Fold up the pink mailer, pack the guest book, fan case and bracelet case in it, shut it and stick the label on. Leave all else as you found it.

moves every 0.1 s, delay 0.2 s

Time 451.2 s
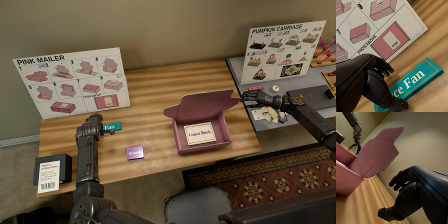C564 R608702362437576519428435523048t513509605i518570605m503570605r489570602l477571592e669656286 L438720335501600500524500403062t513498605i517424605m503424605r490422602l477422590e467649246

L504508497
hold
Lt500499499i500503500m500503500r500503500l500506501
Lt500497499i500505500m500505500r500505500l500509501
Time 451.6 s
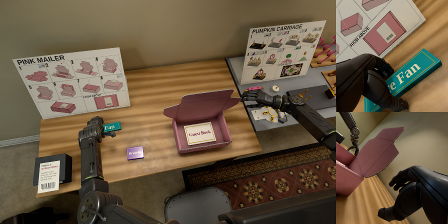C564 R608702362437576519428435523048t513509605i518570605m503570605r489570602l477571592e669656286 L437726335501600500525500403062t513498605i517424605m504424605r490422602l477422590e470652249

Lt500496500i500505500r500505500
Lt500494500i500505500m500505500r500505500l500506500
Lt500494500i500505500m500505500r500505500l500506500
Li500505500m500505500r500505500l500506500
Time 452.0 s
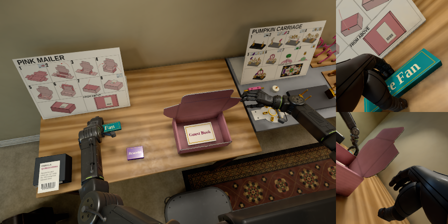C564 R608702362437576519428435523048t513509605i518570605m503570605r489570602l477571592e669656286 L437726335501600501525500403056t513495604i517427605m504426605r490427602l477430591e470652249

Lt500495500i500505500m500505500r500505500l500506500
Lt500495500i500505500m500505500r500505500l500506500
Lt500495500i500505500m500504500r500505500l500506500
Lt500495500i500505500m500504500r500505500l500505500
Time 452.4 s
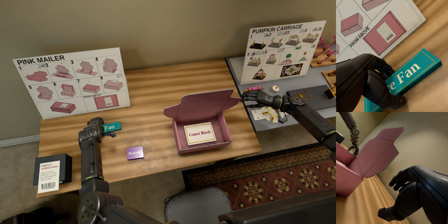C564 R608702362437576519428435523048t513509605i518570605m503570605r489570602l477571592e669656286 L437726335501600500525500403045t513490604i517431605m504433605r490434602l477438591e470652249

Lt500501500i500505500m500504500r500505500l500499500
Li500505500m500504500r500505500l500499500
Li500505500m500504500r500500499
Li500505500m500504500r500499500
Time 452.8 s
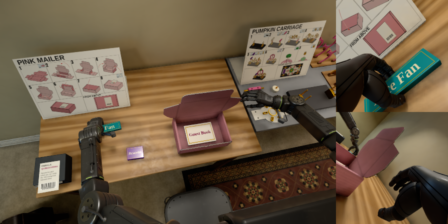C564 R608702362437576519428435523048t513509605i518570605m503570605r489570602l477571592e669656286 L437726335501600500525500403039t513488604i517435605m504437605r490438602l477442592e470652249

Li500505500m500499500r500498500
Li500506500m500499500
Li500506500
Li500507499
Li500508499
Lt500493500i500505499m500501500r500501500
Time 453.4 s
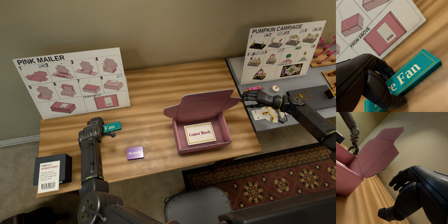C564 R608702362437576519428435523048t513509605i518570605m503570605r489570602l477571592e669656286 L437726335501600501525501403039t513490604i517438606m504439605r490438602l477441592e470652249

Lt501482498i500509498m500504499r500502500l500501500
Lt502472494i500514496m500506498r500503499
Lt502472493i500516495m500507498r500504499
Lt502472493i499518495m500509498l500502500
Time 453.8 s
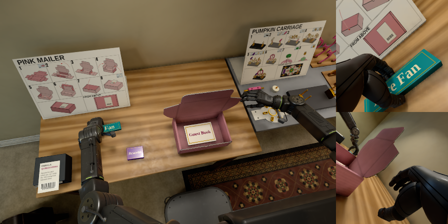C564 R608702362437576519428435523048t513509605i518570605m503570605r489570602l477571592e669656286 L437726335501600501525500403035t513487605i518440606m503439605r490439602l477441592e470652249

Li499519495
hold
hold
hold
L506489496
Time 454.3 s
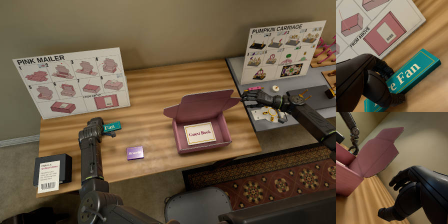C564 R608702362437576519428435523048t513509605i518570605m503570605r489570602l477571592e669656286 L437726335501600501525500403034t513487605i517440606m503440605r489440602l477443592e470652249

L509479495
L517474493500500501500
L528475490501501501500
L544478485503501501500
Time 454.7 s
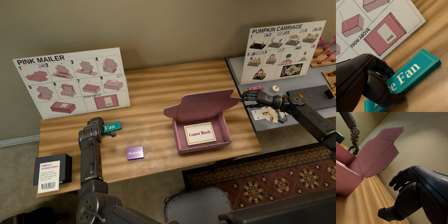C564 R608702362437576519428435523048t513509605i518570605m503570605r489570602l477571592e669656286 L438724335501600500525500403034t514487605i517441606m503440605r489440602l477443592e469651247

L557478481504502501500
L566478479505503500500
L570478477505503500500t501472492i500517495l500501500
L572478477505503500500
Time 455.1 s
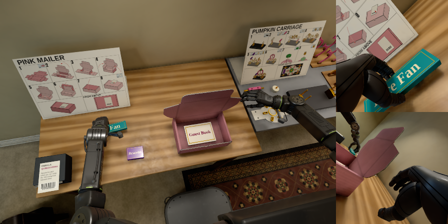C564 R608702362437576519428435523048t513509605i518570605m503570605r489570602l477571592e669656286 L448717332499600503525503403034t513487605i517441606m503441605r489440602l477443592e466651238

L573478476504503500500
L573478477504503501500
L574479478504503501500
L575483483504503500500e515514486
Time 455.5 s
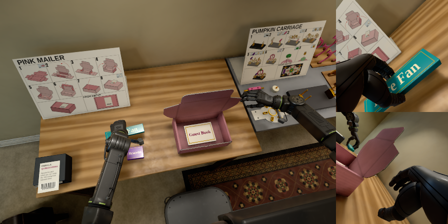C564 R608702362437576519428435523048t513509605i518570605m503570605r489570602l477571592e669656286 L467710327498600508522508403034t513487605i517441606m503440605r489440602l477444592e468654227

L576487489503503500500e520518493
L577493496502502500500e527523502
L578497501502501500500e534526508
L578499505
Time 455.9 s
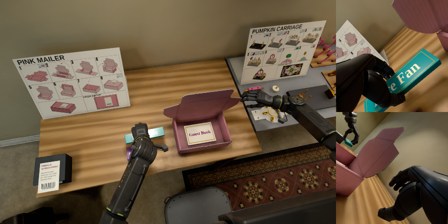C564 R608702362437576519428435523048t513509605i518570605m503570605r489570602l477571592e669656286 L492703321497599513519513403034t513487605i517440606m503440605r489440602l477444592e475660223

L578500506501501500500
L577500506501501500500
L577501506501501500500t500472492l500501500
L577500506502501500500
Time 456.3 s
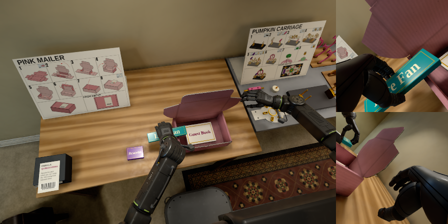C564 R608702362437576519428435523048t513509605i518570605m503570605r489570602l477571592e669656286 L516702323497599515518515403034t513487605i517440606m503440605r489440602l477444592e490670228

L576501506e542511515
L569500505
L558500505501501499500
L539500503
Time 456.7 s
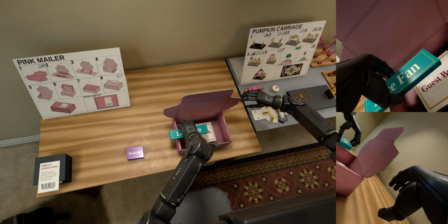C564 R608702362438576519428435523048t513509605i518570605m503570605r489570602l477571592e669656286 L540702326497599516517517403034t513487605i517441606m503440605r489440602l477444592e507677235

L522501501
hold
L503501499500500500500
hold
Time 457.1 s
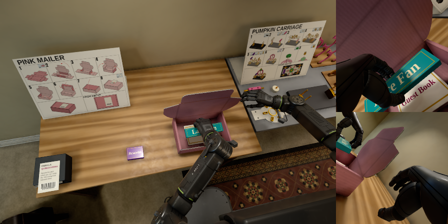C564 R608702362437576519428435523048t513509605i518570605m503570605r489570602l477571592e669656286 L554702327497599517517517403034t513487605i517441606m503440605r489440602l477444592e518678239

hold
L502501500
L501510503498500500500
L500525509494500499500
L499539512490500499500
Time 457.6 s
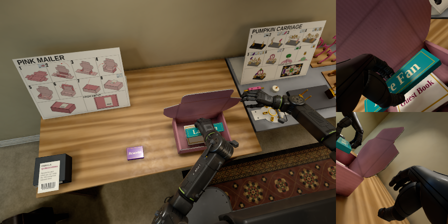C564 R608702362437576519428435523048t513509605i518570605m503570605r489570602l477571592e669656286 L555702327497599517517517403034t513487605i517441606m503440605r489440602l477444592e518678239

L499547511488500499500
L500545508489500499500
L501539504491500499500
L501528501494500499500t500485497i500509498m500504498r500501500
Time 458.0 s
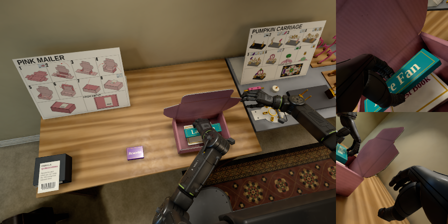C564 R608702362438576519428435523048t513509605i518570605m503570605r489570602l477571592e669656286 L555709330498599510517511402034t513487605i517441606m503440605r489440602l477444592e519678242

Lt501500500i500501500m500501500r500501500
Lt500501500i500499500m500499500r500499500l500499500
Lt500501500i500498500m500498500r500498500l500498500
Lt500501500i500498500m500497500r500497500l500497500
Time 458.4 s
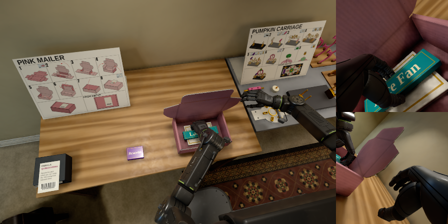C564 R608702362437576519428435523048t513509605i518570605m503570605r489570602l477571592e669656286 L555721331500600501517501401035t513488604i518440606m503440605r489440602l477444592e521677245

Lt500501500i500497500m500497500r500497500l500496500
Lt500505500i500491500m500492500r500492500l500487500
Lt500507500i500488500m500489500r500489500l500485501
Lt499505500i500491499
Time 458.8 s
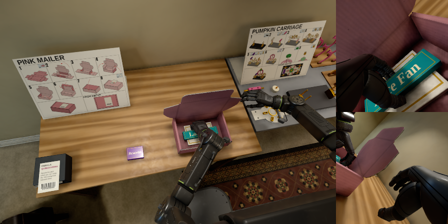C564 R608702362437576519428435523048t513509605i518570605m503570605r489570602l477571592e669656286 L554722331500600500517500401041t513490605i518437606m503437605r489437602l477441592e521677245

Lt499502500i500496499l501496500
Ll500497499
Lt500499500
hold
